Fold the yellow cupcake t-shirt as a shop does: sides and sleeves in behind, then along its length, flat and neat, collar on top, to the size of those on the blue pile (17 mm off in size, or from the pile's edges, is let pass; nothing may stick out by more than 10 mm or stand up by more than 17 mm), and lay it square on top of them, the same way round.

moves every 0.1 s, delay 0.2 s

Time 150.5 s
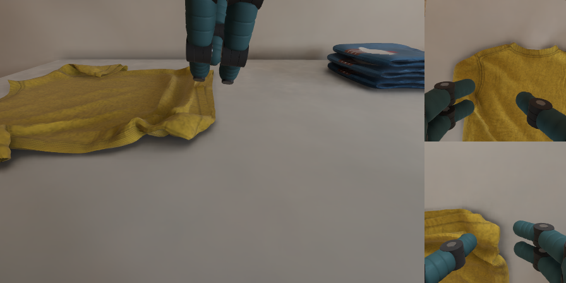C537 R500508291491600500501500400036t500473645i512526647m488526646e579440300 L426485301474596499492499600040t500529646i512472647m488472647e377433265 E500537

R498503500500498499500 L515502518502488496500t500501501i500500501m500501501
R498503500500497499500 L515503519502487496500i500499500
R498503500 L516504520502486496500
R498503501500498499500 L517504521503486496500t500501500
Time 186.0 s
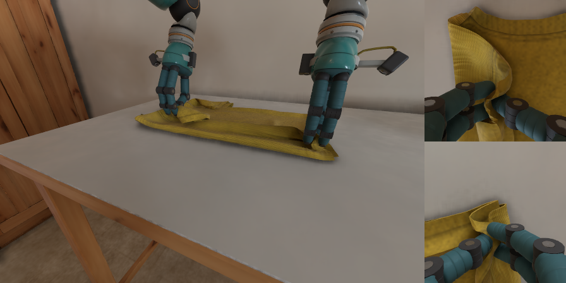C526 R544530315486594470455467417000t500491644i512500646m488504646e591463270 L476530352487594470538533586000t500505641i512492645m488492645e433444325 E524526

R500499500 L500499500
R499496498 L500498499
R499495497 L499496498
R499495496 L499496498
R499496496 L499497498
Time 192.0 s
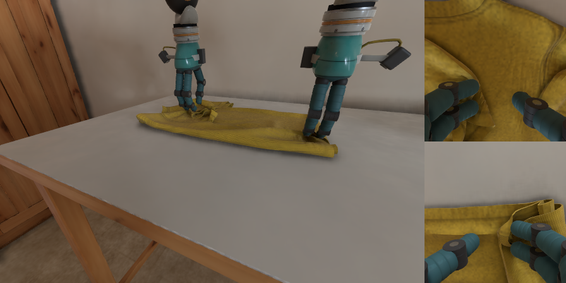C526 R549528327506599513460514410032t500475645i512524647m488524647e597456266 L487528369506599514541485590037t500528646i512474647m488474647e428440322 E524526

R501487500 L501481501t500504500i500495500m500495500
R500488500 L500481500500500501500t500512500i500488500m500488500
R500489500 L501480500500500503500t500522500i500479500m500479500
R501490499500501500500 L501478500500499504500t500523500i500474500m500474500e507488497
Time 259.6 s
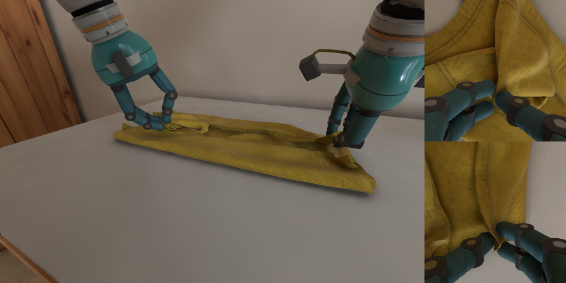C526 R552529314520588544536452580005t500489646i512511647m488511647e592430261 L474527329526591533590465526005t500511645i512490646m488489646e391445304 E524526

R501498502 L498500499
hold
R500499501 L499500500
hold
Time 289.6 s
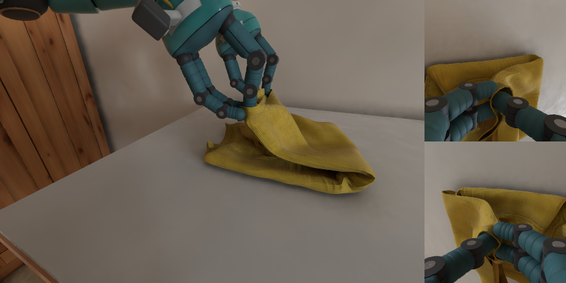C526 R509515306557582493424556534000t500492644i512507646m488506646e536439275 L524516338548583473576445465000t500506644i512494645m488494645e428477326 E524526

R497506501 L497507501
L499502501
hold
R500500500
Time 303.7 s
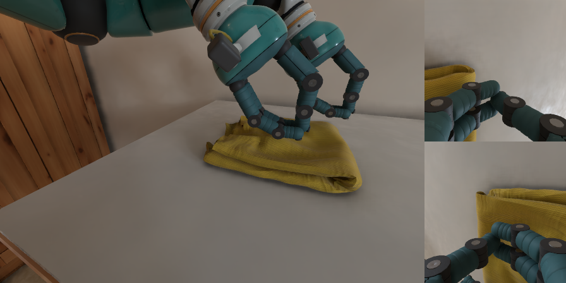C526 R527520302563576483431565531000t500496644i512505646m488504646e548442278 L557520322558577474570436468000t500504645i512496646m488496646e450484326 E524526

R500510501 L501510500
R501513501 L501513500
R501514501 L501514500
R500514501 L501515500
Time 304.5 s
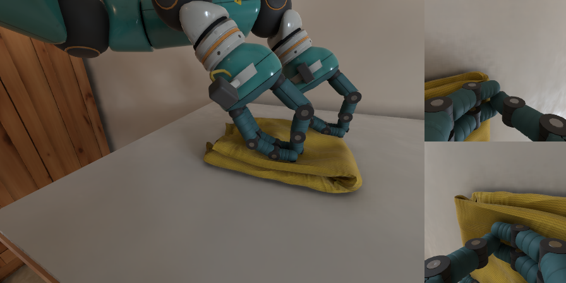C526 R527529302563576483431565531000t500496644i512505646m488504646e547448279 L557529322558577473570436468000t500503644i512496646m488496646e450489325 E524526

Rt500513493i500490495m500489495 Li500510495
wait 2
L500501500
R501502500 L500502500
R501503500 L500503500
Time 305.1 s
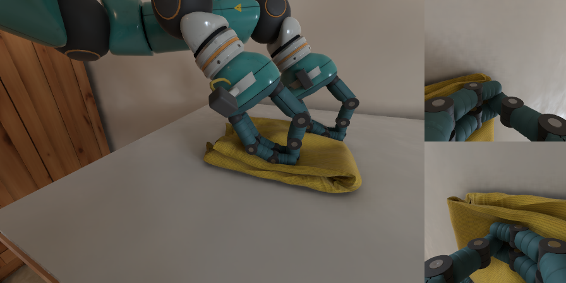C526 R527531302563576483431565531000t500498644i512503645m488503646e547450279 L557531322558577474570436468000t500502644i512498646m488498646e450490324 E524526

R500504500 L501504500
R500504500 L501504500
L500504500
R501503500
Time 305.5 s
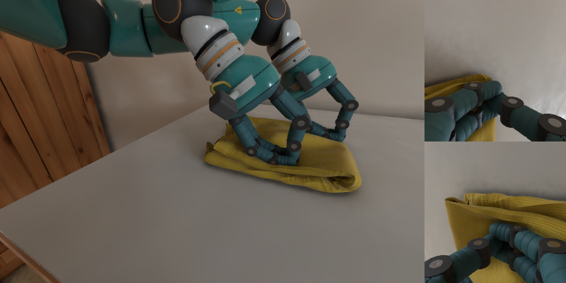C526 R527532303563576483431565531000t500498644i512503645m488502646e547451279 L558532322558577474570436468000t500502644i512498646m488498646e450490324 E524526

L500504500
R501503500
hold
R501503500 L501504500
hold
L500504500
R501503500
hold
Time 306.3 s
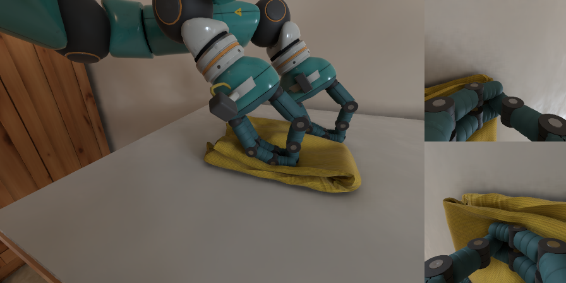C526 R527532303563576483430564532000t500498644i512502645m488502646e547451279 L557533322558577474570436468000t500502644i512499645m488499645e451491324 E524526

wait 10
R501493499501499501500 L500494500501499501500
R501482499503498503500 L500483500503499503500i500508496m500508496
R501477499505498504500t500504497i500499499m500498498 L500477500504499504500t500496497i500501498m500501498
R501478498505498505500t500489501i500511501m500511500 L498476500505498505500t500511500i500489500m500489500
R501481498507498506500t500479501i500519501m500517500 L496480502507497506500t500521502i500482501m500483501
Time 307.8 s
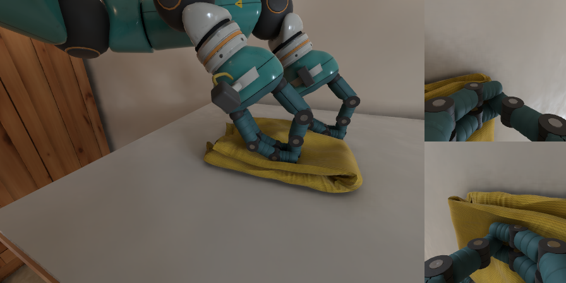C526 R527528302561578485428562532000t500498644i512503645m488502646e550447279 L557529322557579476572438468000t500502644i512498645m488498646e451488325 E524526

R502484498509498507500t500479502i500518501m500519501e519476492 L495484502509498507500t500521502i500481501m500481501
R502486497510498509500m500513501e521477491 L493487502510498509500
R503488496510498509500 L491488503510497509500
R504490495509498509500 L489490504510497509500
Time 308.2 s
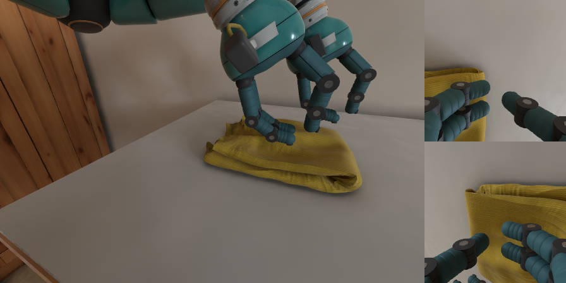C526 R528520302554584496422552536018t500482645i512517646m488516646e557437276 L556521323550585486578448464018t500519645i512484646m488484646e452479327 E524526

R504492496509498509500 L487492505510498509500
R504494496509498508500 L487493505509498508500
R504496496508498507500 L487496505508498508500
R503498496507498506500 L488498505507498507500
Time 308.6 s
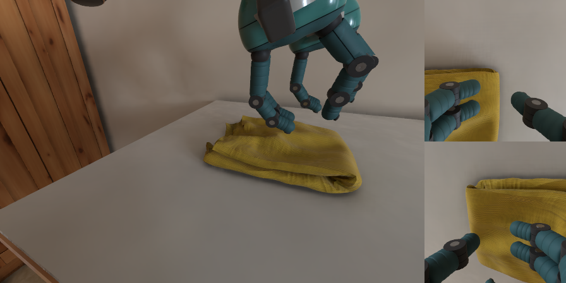C526 R529515300540591513414533540030t500476646i512523646m488523647e571429270 L550516325537593503586467460030t500524645i512477646m488477646e454469328 E524526

R503499497506499505500 L490499504506498505500
L494499503504499503500
R501500499501500501500
hold
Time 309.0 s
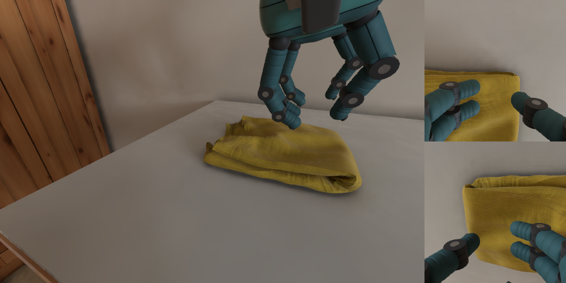C526 R530514299533592522411522540030t500476646i512523646m488523647e576427268 L545515327529595513589478460030t500524645i512477646m488477646e454466328 E524526

R500500500
hold
hold
E493503
E471511
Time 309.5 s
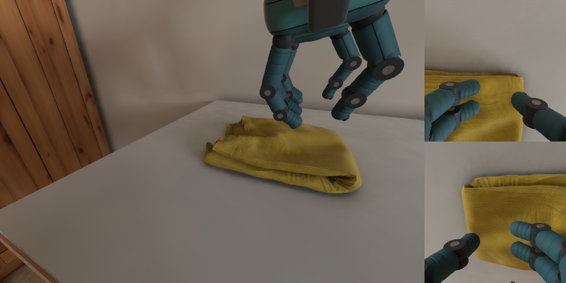C526 R530514299532592523411521540030t500476646i512523646m488523647e577427268 L545515328528595514589479460030t500524645i512477646m488477646e455465328 E524526

E440524
E406537
E379547
E364553
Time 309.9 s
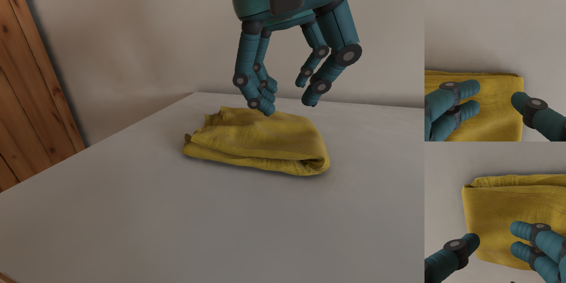C531 R514512304527592529404521521030t500476646i512523646m488523647e566425283 L523513335525595520596479480030t500524645i512477646m488477646e434463316 E512531

E362554
E375549
E400539
E435525
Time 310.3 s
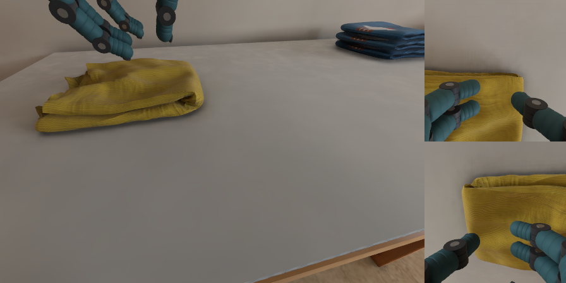C542 R474508303509592538407521471030t500476646i512523646m488523647e530421310 L466508334512595529593479529030t500524645i512477646m488477646e399459274 E482542

hold
hold
hold
hold
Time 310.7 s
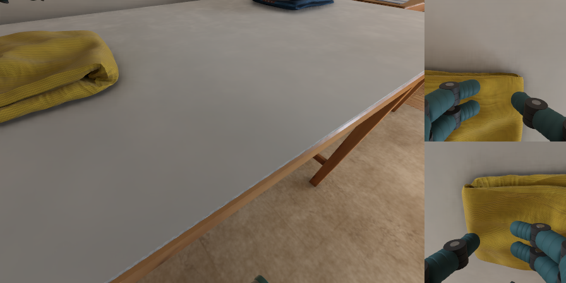C549 R454505294498592539419521446030t500476646i512523646m488523647e505418316 L437506321503595531581479554030t500524645i512477646m488477646e390456245 E466548

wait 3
E512489
E538463
E571429
E600400
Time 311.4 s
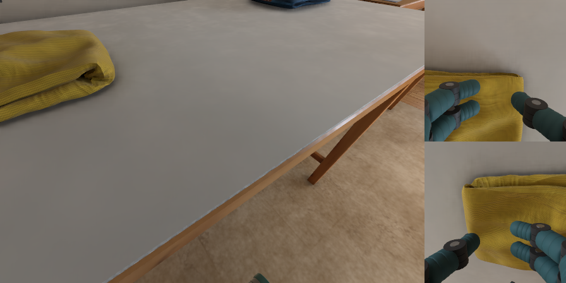C548 R454505294498592539418521446030t500476646i512523646m488523647e505418316 L438506321503595531581479554030t500524645i512477646m488477646e390457245 E466548

E615385
E612388
E591409
E556443
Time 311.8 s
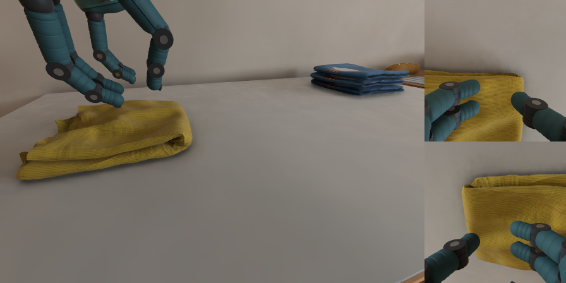C527 R481514303512592538405521479030t500476646i512523646m488523647e536427305 L475514334514595528595479522030t500524645i512477646m488477646e403465280 E487527

hold
hold
hold
hold
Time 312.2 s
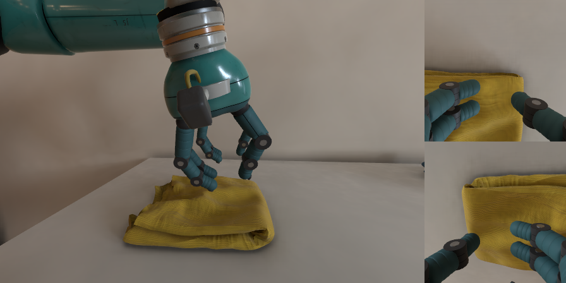C509 R505521305523592532403521509030t500476646i512523646m488523647e559434290 L509522337522595522597479491030t500524645i512477646m488477646e424472307 E505509

hold
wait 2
B500496500
B500490500
B500483500
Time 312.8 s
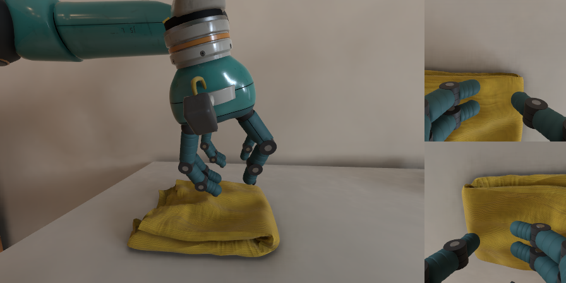C509 R506522305523592532403521510030t500476646i512523646m488523647e559434290 L510522337522595522597479490030t500524645i512477646m488477646e425473308 E506509

B500477500
B499472500
B499469500
B500467500
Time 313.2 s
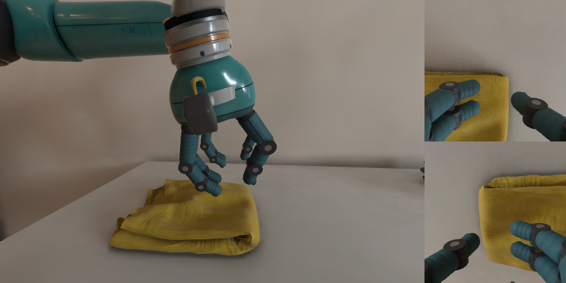C509 R506522305523592532403521510030t500476646i512523646m488523647e558434290 L510522337522595522597479490030t500524645i512477646m488477646e423473308 E506509

B500466500
B500467501
B499470501
B499475500
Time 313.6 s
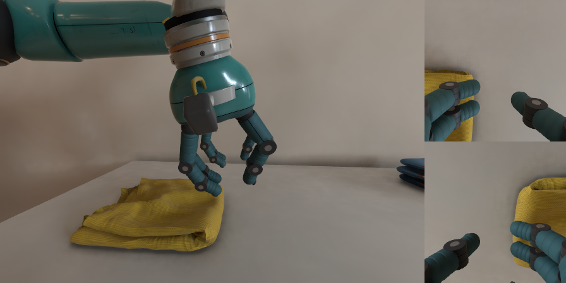C509 R506522305523592532403521510030t500476646i512523646m488523647e558434290 L510522337522595522597479490030t500524645i512477646m488477646e423473308 E506509

B500480500
B500486500
B500492500
hold
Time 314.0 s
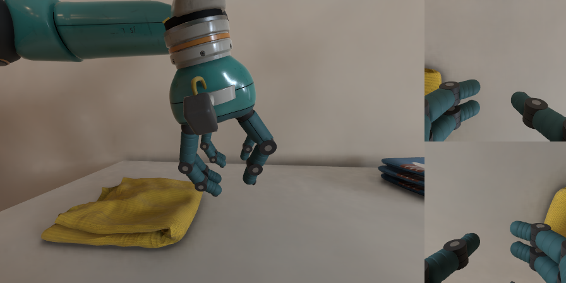C509 R506521305523592532403521510030t500476646i512523646m488523647e559434290 L510522337522595522597480490030t500524645i512477646m488477646e424473308 E506509

hold
hold
hold
hold
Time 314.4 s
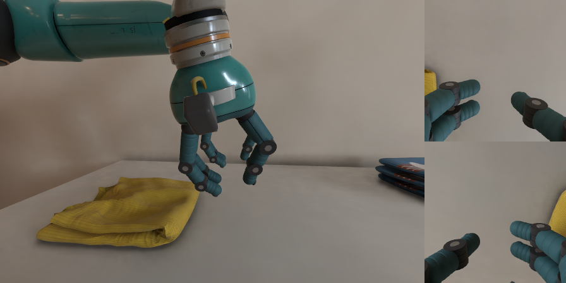C509 R506522305523592532403521510030t500476646i512523646m488523647e560434290 L510522337522595522597479490030t500524645i512477646m488477646e425473308 E506509

R498501500502500504500t500496500i500505500m500505500 L498501500502500504500t500505500i500495500m500495500
R495503500503501508500t500492500i500508500m500508500 L495503500503501508500t500508500i500492500m500492500
R494504500504501510500 L494503500504501510500
R493505501505501511500 L492504500505501511500
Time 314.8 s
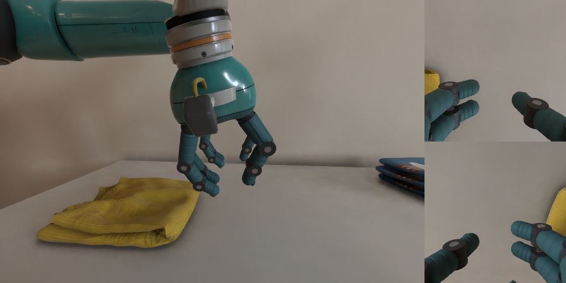C509 R505522305520592534402517511034t500474646i512525646m488525647e560435290 L509523337518595524598484490035t500527645i512475646m488475646e426472308 E506509

R492505501506501513500m500502500 L491505500506501512500
R491506501507501514500 L491505500507501514500
R491506501507501515500 L491506500507501515500
R491506501507501515500 L490506500507501516500
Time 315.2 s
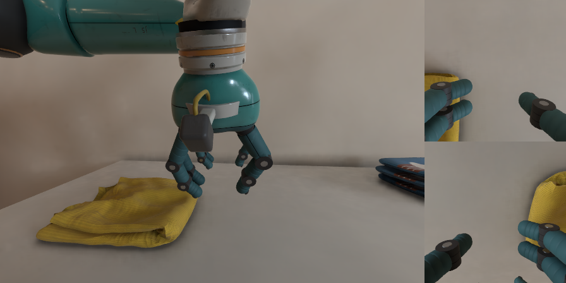C509 R501524305504591541401498513045t500468646i512530646m488530647e565436290 L505525337503595531599501488046t500532645i512469646m488469646e430470309 E506509

R490506501507501515500 L490506501507501516500
R490507500507501516500 L490506501507501515500
R491507501507501515500e509517504 L490506500507501515500
R491506501507501514500 L490506500506501514500e518493500
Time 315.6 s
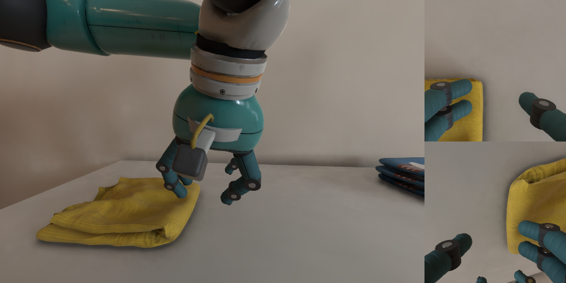C509 R496526306484585550404474513046t500468646i512531646m488531647e570442292 L501527338481589541596526487046t500532645i512469646m488469646e437467310 E506509

R491506500506500513500 L491505500506501513500e518487499
R492505500506500512500 L492505500506501512500e518485498
R493505501505501511500 L493505500504500511500e518485497
R494504501504501509500 L494504500503500509500e515487497
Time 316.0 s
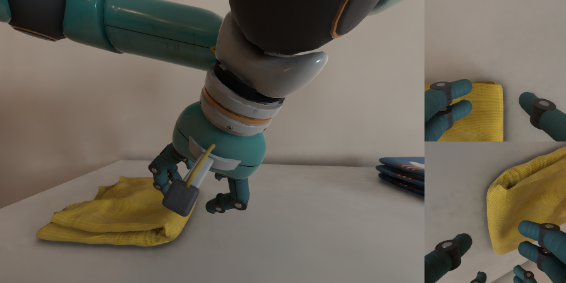C509 R492528306468575558412454510046t500468646i512531646m488531647e574450294 L496529338465579550588546489046t500532645i512469646m488469646e444464310 E506509

R497502500503500505500 L496502500502500505500e510492498
R499501499501500502500
hold
hold
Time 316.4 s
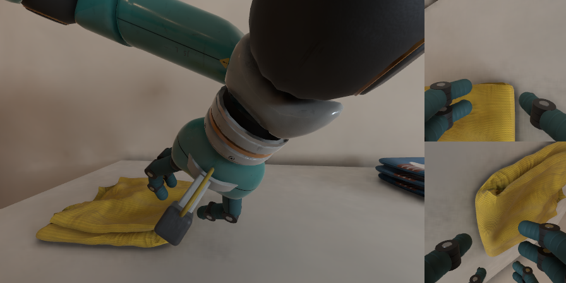C509 R490530306460568562418444508046t500468646i512531646m488531647e576458295 L493530338456572553582556491046t500532645i512469646m488469646e450459309 E506509

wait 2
R501503501 L502503500
R502505501 L504505500
R503507500 L505507500
R504508500 L506508500
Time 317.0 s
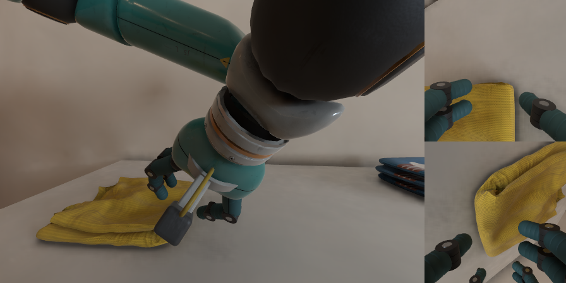C509 R490530306460568562418444509046t500468646i512531646m488531647e576458295 L494531338457573553583556491046t500532645i512469646m488469646e451459309 E506509

R504509500 L506508499
R504508500 L506508499
R503507500 L506507500
R502506500 L505506500
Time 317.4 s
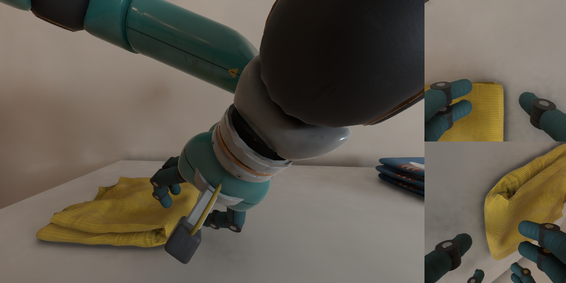C509 R491534307460568562418444509046t500468646i512531646m488531647e578461295 L496534338456573553583556491046t500532645i512469646m488469646e454462308 E506509

hold
hold
R500500500
hold
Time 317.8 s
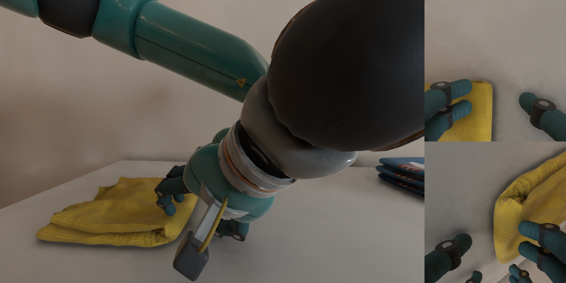C509 R492536307460568562418444509046t500468646i512531646m488531647e578463295 L498537338456573553583556491046t500532645i512469646m488469646e456464308 E506509

hold
hold
hold
R499499500
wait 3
R500501500
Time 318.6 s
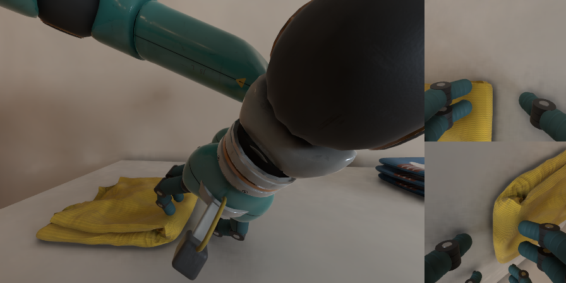C509 R492536307460568562418444509046t500468646i512531646m488531647e578463295 L498536338457573553583556491046t500532645i512469646m488469646e456464308 E506509

L500501500
R500501500
R500501500 L500501500
R500501500 L500501500
R500501500 L500502500
hold
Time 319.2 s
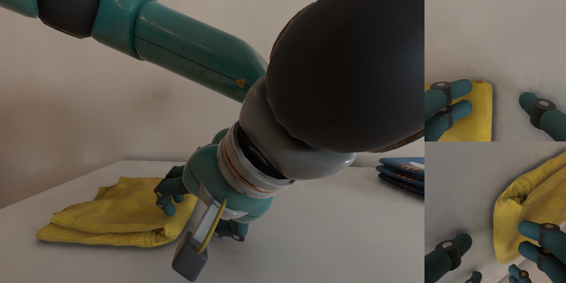C509 R492536307460568562418444509045t500468645i512531646m488531647e578464295 L498537338457573553583556491046t500532645i512469646m488469646e456464308 E506509

R500501500 L500501500
Rt500499500
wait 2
R499501500t500501500i500499500m500498500 L498502500t500499500i500501500m500501500
R497502500t500506499i500496499m500495499 L496502500t500494499i500504499m500505499
R495502501t500510498i500492499m500492499 L495502501t500490498i500508499m500508499
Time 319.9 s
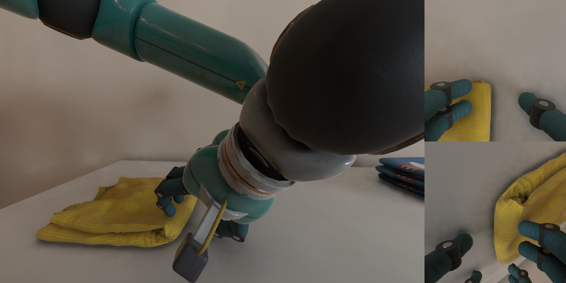C509 R492536307460568562418444509045t500469645i512531646m488531647e578464295 L498537338457573553583556491045t500532645i512469646m488469646e456464308 E506509

R494501501t500514497i500488498m500489498 L495501501t500486497i500511498m500511498
R495500501t500510498i500491499 L495500501t500490498
R495500501t500510497i500491498m500491498 L495501500t500503502i500500501m500500501
R495501501t500495503i500503502m500502502 L495502501t500504503i500498502m500498502
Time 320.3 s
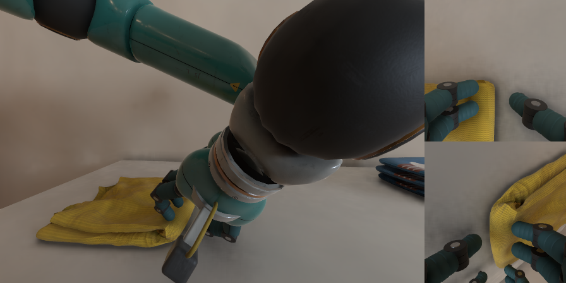C509 R490537307460568562418444509021t500482643i512520645m488520645e576465296 L496538338457573553583556491022t500518642i512479645m488479645e454464309 E506509

R495502501i500503502 L495502501t500499501i500501501m500501501
R495502501t500494503i500503502m500503502 L496502501t500502501i500499501m500499501
R495503500t500503499i500497499m500497499 L496502500t500496499i500503499m500504499
R496503500t500500501i500501500m500499500 L495502500t500499501i500502501m500502501
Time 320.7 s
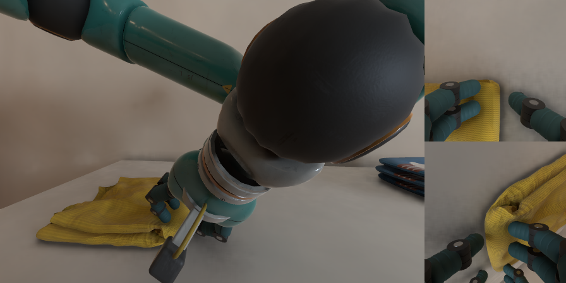C509 R488538307460568562418444509026t500479645i512521646m488521647e574466296 L494539338456573553583556491025t500520645i512478646m488479646e452464309 E506509

R496502501t500504499i500497499m500496499 L495502501t500498500i500504500m500504500
R495501501t500507498i500495499m500494498 L495501501t500497501m500504501
R495502500t500512496i500490498m500489497 L495501501i500505500m500504500
R495502501t500507498i500494499m500494499 L495502501t500497499i500503499m500503499
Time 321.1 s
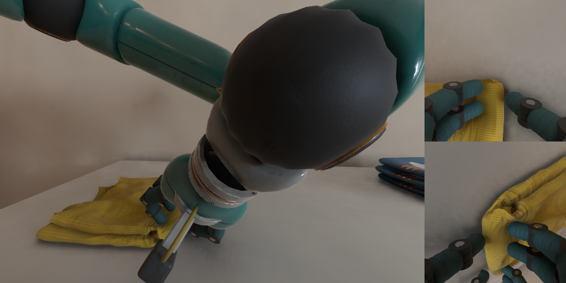C509 R486538307460568562418444509020t500482644i512519646m488518646e573467297 L492539338457573553583556491021t500519645i512481646m488481647e451464309 E506509

R495501501t500504499i500495499m500496499 L495502500t500492497i500507498m500507497
R496501500t500503500i500496500m500497500 L496502500i500506498
R498501500t500504499i500495499m500496499 Lt500496499i500504499m500504499
R499501500t500504499 L499500501
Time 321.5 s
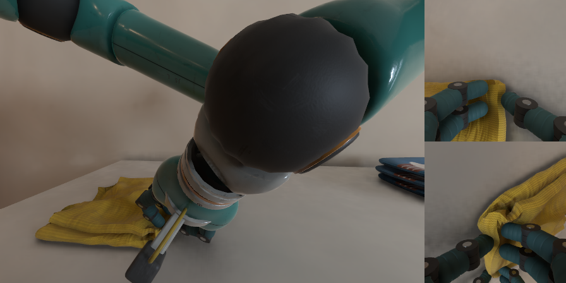C509 R484539308460568562418444509005t500490642i512513644m488511644e571467297 L490540338457573553583556491009t500513643i512486645m488487645e449464309 E506509

Rt500504499i500495499m500496500 Lt500499500i500501500m500502500
Rt500504499i500495499 L499501500t500498500m500503500
R500501500t500505498i500494498m500496499 Lt500497499i500502500
Rt500508497i500492498m500494498 Lt500497499m500504499
Lt500497499i500503500
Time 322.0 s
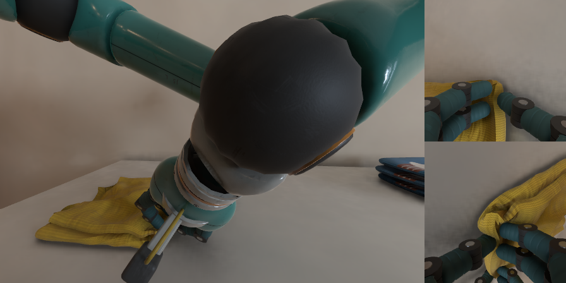C509 R484539308460568562418444509000t500492642i512510645m488508645e570468297 L490540339457573553583556491005t500510643i512489645m488488645e448464309 E506509

Rt500508497m500494498 Lt500496499m500504499
Ri500491497m500493498 L500501500
Lt500496499i500503499m500505499
Ri500492497 Lt500495499m500506498
Rt500507497m500494498 L500501501i500503499
Rt500506498i500494498m500495498 Lt500495498i500504499m500507498
Rt500509496i500492497m500493497 Lt500493497i500505498m500509497
Rt500510496i500491497 Lt500492496i500506498m500510497
Rm500492497 L499501500t500490496i500506498m500511496
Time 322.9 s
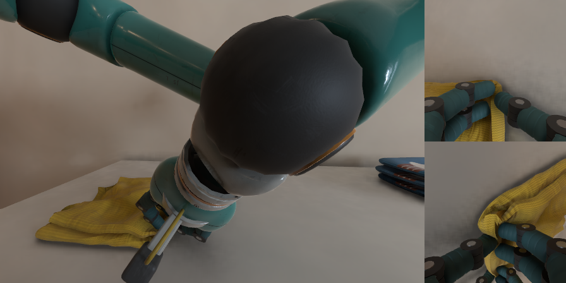C509 R484539308460568562418444509000t500493643i512509645m488507645e570468297 L490540339456573553583556491000t500508643i512492645m488489646e448465309 E506509

Li500506498
Rt500510495i500490496 Lt500491496m500512496
Rm500491496 Lt500491496
Li500504499
Lm500513495
Lt500491496
Li500503499
R499501500
Li500503499m500514495
hold
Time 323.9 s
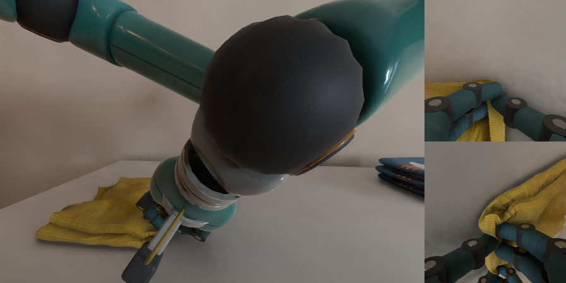C509 R483539308460568562418444509000t500494643i512509646m488507645e570468297 L489540339456573553582556491000t500504643i512499643m488489647e448465309 E506509

hold
Lt500491495
hold
Lm500514494
R500499500 L500500501
R500494500 L499495501
R500490500 L499490501
R499487501 L499487501
R499486501500500498500 L499486500500500499500i500503498
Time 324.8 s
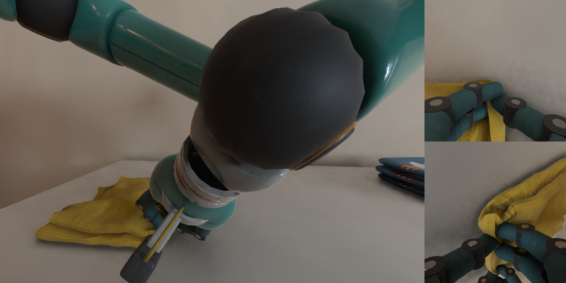C509 R484538307460568562418444509000t500494643i512508645m488507645e570467297 L489539339456573553582556491000t500504643i512499643m488490647e448464309 E506509

R498486500500500496500 L498486500500500496500
R498486500500500494500 L498486500500500494500
R498486501499500492500e488476498 L498486501499500493500i500503499
R498487500499500492500e486475497 L497487501499500493500
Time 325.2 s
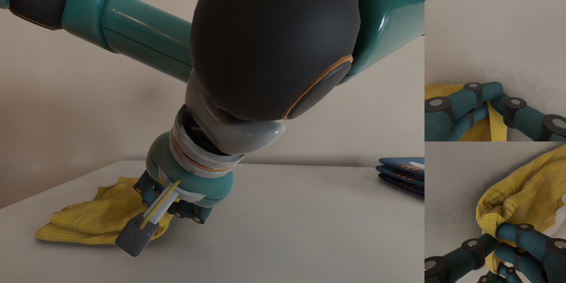C509 R483532308462569562416446509000t500494643i512508645m488507645e569462297 L489534339458574553584554491000t500504643i512499643m488490647e445460309 E506509

R497489500499500493500 L497488500499500493500
R497491500499500493500 L497490500499500493500
R498492500499500493500 L497493501500500493500
R498493500499500494500 L497494501500500494500
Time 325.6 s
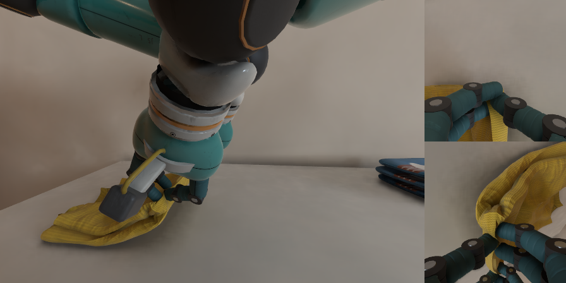C509 R482527308471574561410457509000t500494643i512508645m488507645e563451295 L488528339468579552590543490000t500504643i512499643m488490647e436456308 E506509

R498496500499500495500 L497496501499500495500
R498498500500500496500 L499497501499500496500
R499499500500500498500 L499499500500500498500
hold
